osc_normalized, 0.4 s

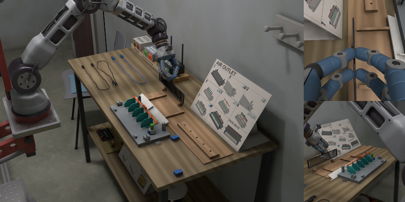R 948 -171 130, 0 -65 -76, -100 0 0, 0, tips 18 -5 146, 18 8 146, -18 8 146, -18 -8 146. Base. Camera 175 -1574 980, 37 77 -52, 90 -44 -1

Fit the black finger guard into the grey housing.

[-0.443, -0.304, 0.190, 0.000, 0.000, 0.000, 1.00, 0.000, 0.000, 0.000, 0.000, 0.000, 0.000, 0.000, 0.000, 0.000, 0.000, 0.000, 0.000, 0.000, 0.000, 0.000]
